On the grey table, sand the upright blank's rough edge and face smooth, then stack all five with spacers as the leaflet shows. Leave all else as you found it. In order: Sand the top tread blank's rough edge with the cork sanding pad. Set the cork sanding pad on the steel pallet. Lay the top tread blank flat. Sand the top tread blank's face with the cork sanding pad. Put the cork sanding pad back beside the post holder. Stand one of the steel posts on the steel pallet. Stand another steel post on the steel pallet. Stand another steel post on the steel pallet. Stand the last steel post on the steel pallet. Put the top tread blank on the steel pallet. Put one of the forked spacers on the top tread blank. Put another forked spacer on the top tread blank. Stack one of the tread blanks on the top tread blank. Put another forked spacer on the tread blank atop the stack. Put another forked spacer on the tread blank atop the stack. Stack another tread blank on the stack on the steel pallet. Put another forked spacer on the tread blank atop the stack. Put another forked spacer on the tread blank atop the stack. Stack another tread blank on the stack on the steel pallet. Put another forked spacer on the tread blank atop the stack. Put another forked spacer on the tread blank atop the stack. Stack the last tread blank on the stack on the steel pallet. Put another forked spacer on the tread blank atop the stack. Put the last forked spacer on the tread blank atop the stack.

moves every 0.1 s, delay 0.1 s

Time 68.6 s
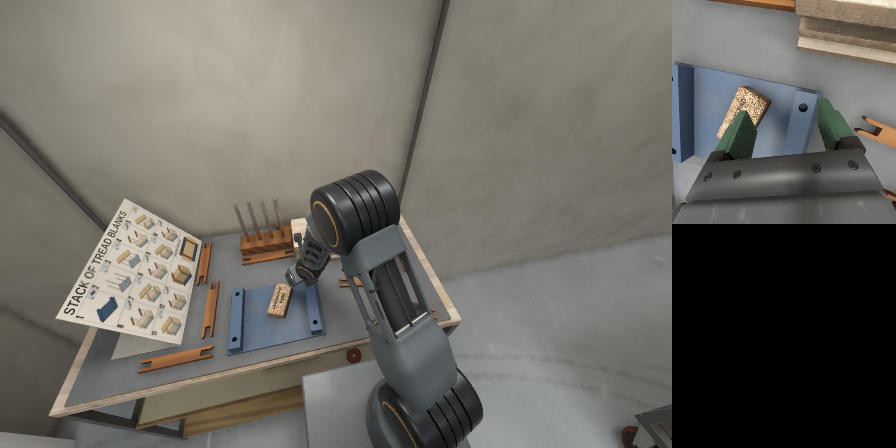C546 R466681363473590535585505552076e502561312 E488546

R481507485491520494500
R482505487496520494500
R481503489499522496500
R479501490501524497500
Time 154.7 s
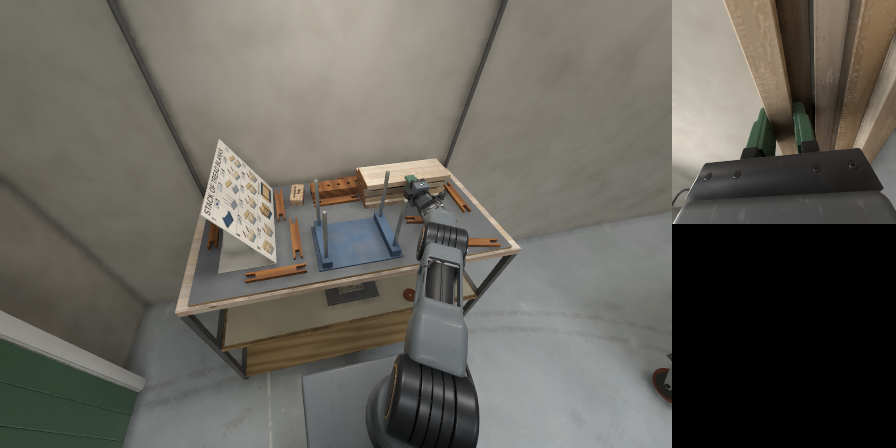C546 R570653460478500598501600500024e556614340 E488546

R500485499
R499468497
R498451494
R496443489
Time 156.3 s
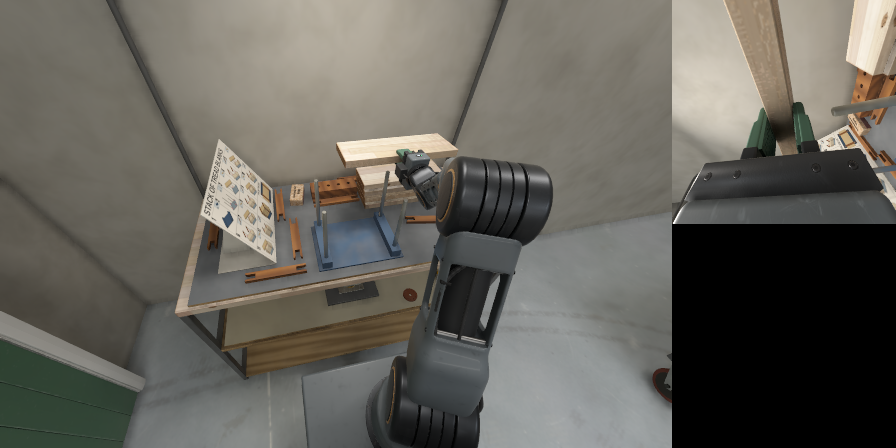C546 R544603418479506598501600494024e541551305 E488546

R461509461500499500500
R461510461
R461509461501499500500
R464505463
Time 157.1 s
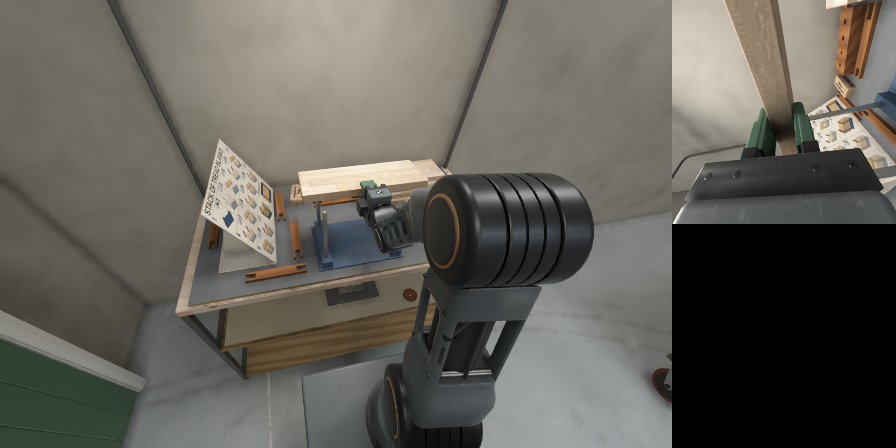C546 R517610389479508597501600492024e531542286 E488546

hold
hold
hold
R500498500503500500500
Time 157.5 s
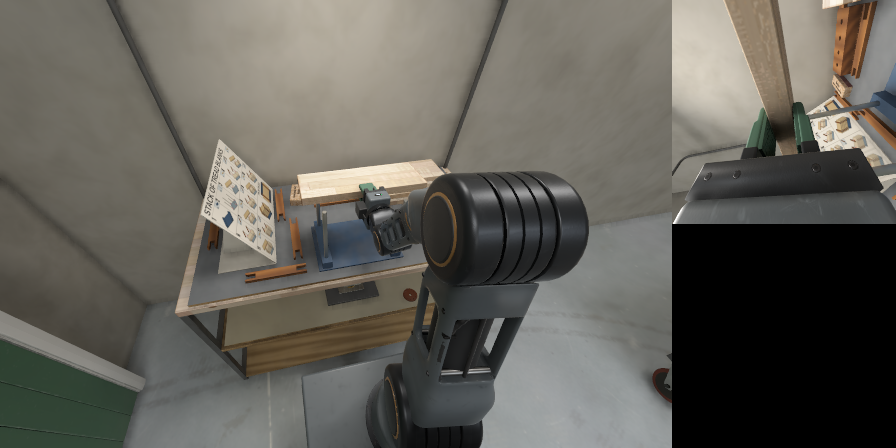C546 R517612389479509597502600491024e530543286 E488546

hold
R500498499502500501500
hold
hold
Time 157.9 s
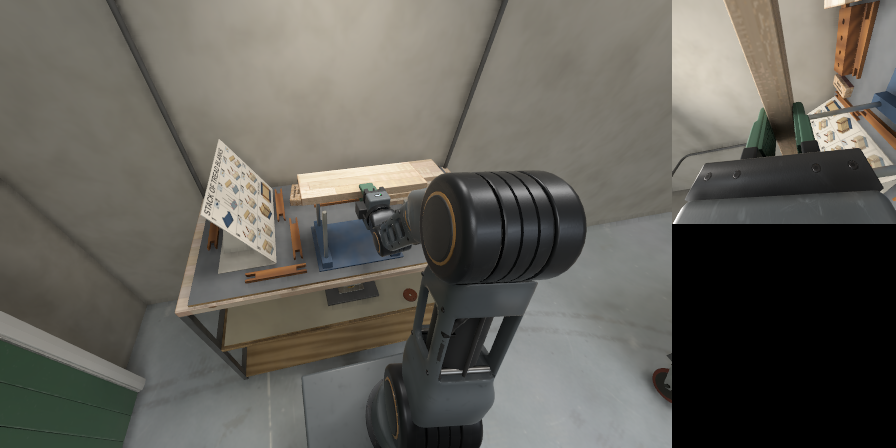C546 R517612389479508597501600493024e530543287 E488546

R500498500
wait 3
R500498500
hold
hold
R500502500503500500500
R500507500
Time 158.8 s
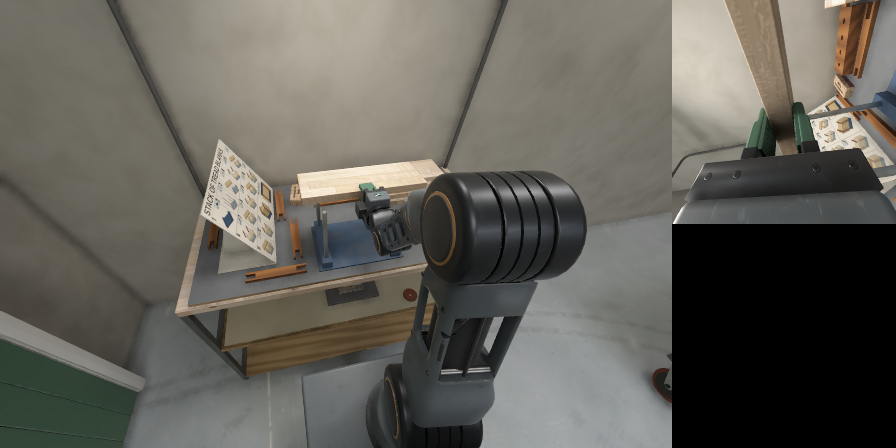C546 R517612389479507597501600493024e530543287 E488546

R499512500502500500500
R499516500
R500522499
R501529500
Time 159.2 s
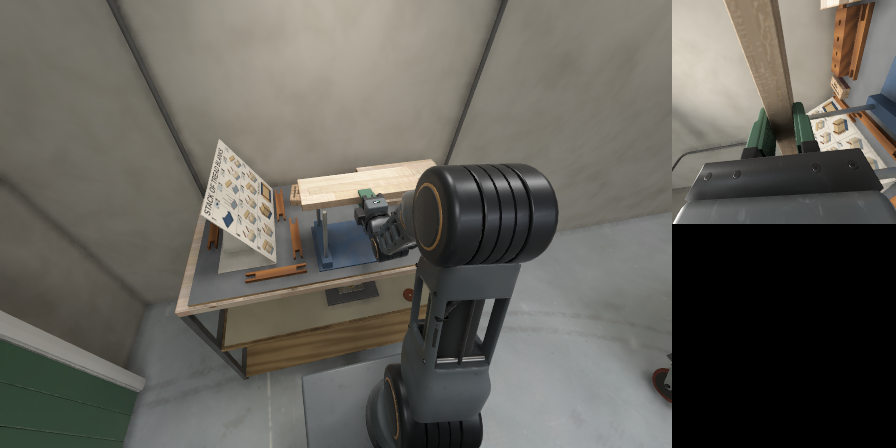C546 R516618389479506598502600494024e530545293 E488546

R501537500
R500543500
R500546500
R500546500501500500500
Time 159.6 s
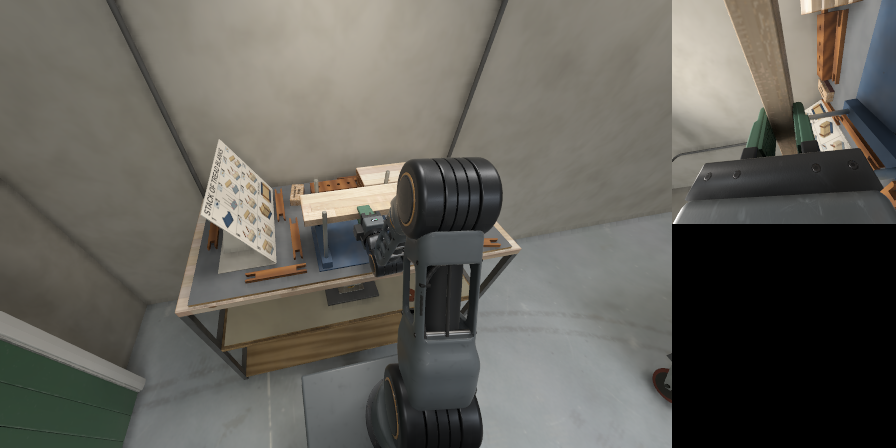C546 R517635389479506598502600494024e529552307 E488546

R500546499
R500546499
R500542499
R500537499
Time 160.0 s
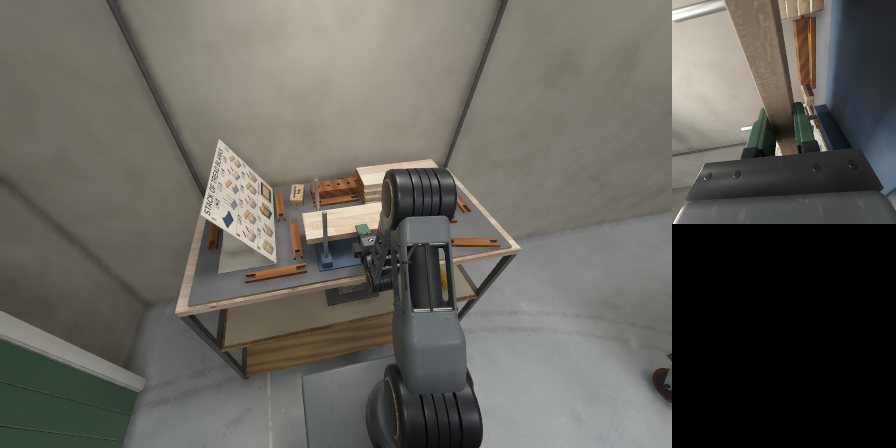C546 R517655389479506598502600495024e528567325 E488546

R500525500
R500515500
R500506500
hold
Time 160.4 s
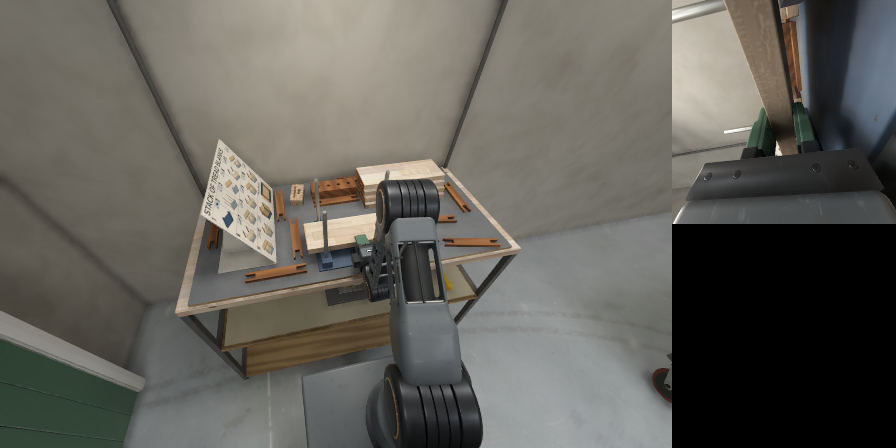C546 R517665389479506598502600494024e528578333 E488546

hold
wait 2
R500499500500500499520
hold
hold
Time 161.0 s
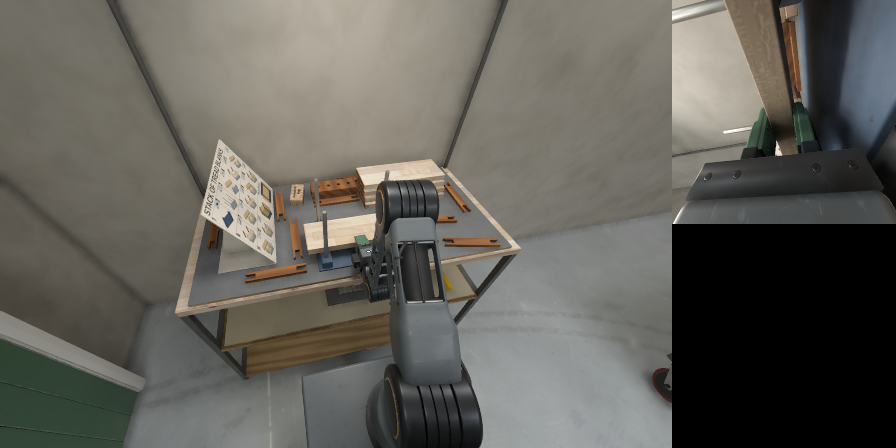C546 R516665389479506598502600494024e527578333 E488546

hold
hold
hold
hold
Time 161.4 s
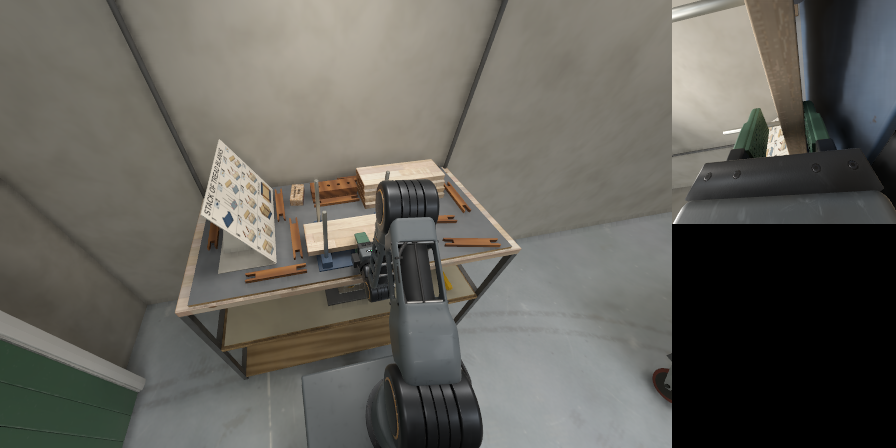C546 R516665390479506598503600494044e527578333 E488546

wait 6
R501501500
hold
R500500500
hold
R500500498
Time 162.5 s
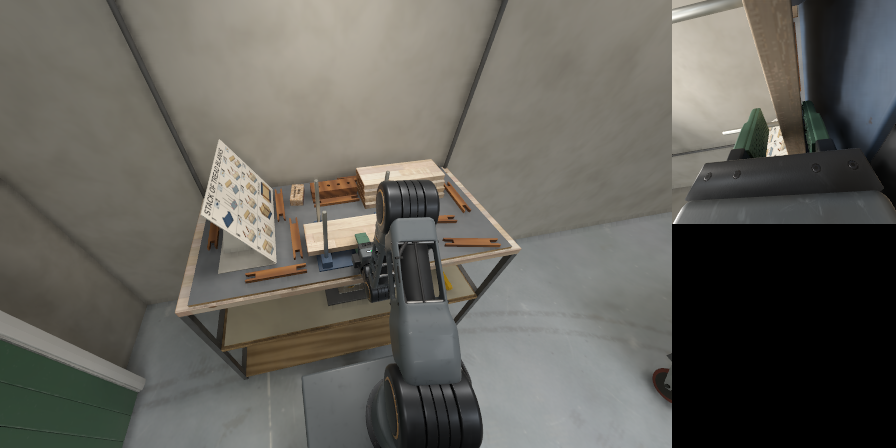C546 R517666390479506598503600494044e528579334 E488546

R502500490
R504500481
R506499473
R506498472499500499500
